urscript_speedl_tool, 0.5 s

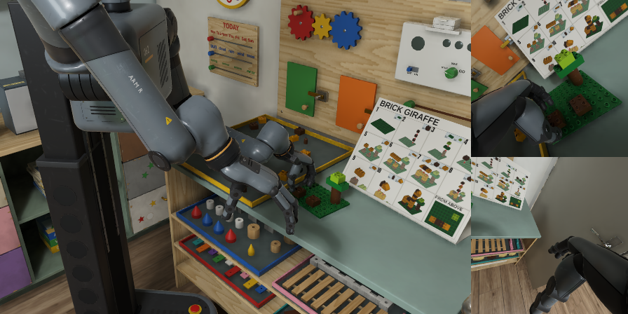R 36 478 672, 0 100 0, 99 0 -12, 96, tips 17 -13 122, 29 106 123, 6 107 125, -18 107 121. L 196 719 1177, 1 100 0, -81 1 -59, 47, tips 17 -15 124, 26 -78 125, 6 -78 124, -13 -40 66. Base. Camera 1464, -1 47 89, 100 1 0

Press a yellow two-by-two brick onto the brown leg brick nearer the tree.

speedl(in_tool([0.000, 0.000, 0.000, 0.00, 0.00, 0.00]), a=5) # right
rq_move(0) # right
set_thumb([0.000, 0.000, 0.000]) # right
set_index([0.000, 0.000, 0.000]) # right
set_middle([0.000, 0.000, 0.000]) # right
set_ring([0.000, 0.000, 0.000]) # right
speedl(in_tool([-0.168, 0.059, -0.059, 0.01, -0.01, 0.92]), a=5) # left
rq_move(134) # left
set_thumb([0.000, 0.005, 0.000]) # left
set_index([0.000, 0.000, 0.000]) # left
set_middle([0.000, 0.000, 0.000]) # left
set_ring([0.000, 0.000, 0.000]) # left
set_base([0.000, 0.000, 0.000])
